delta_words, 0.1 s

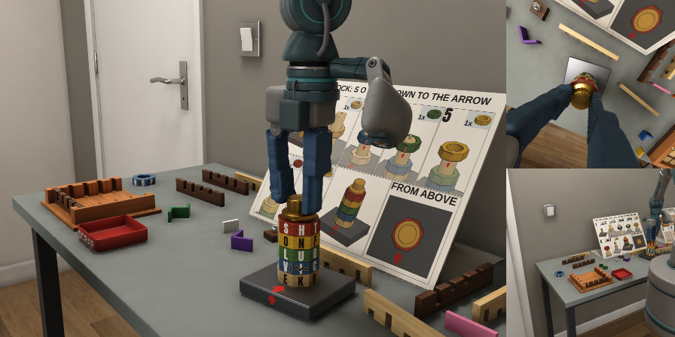R 71 205 651, -1 100 -1, 74 0 -67, 31. Base. Camera 340, 0 24 97, 100 0 0

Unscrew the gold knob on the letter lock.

R right 3 away 5 ccw 22 close 31 B500500500
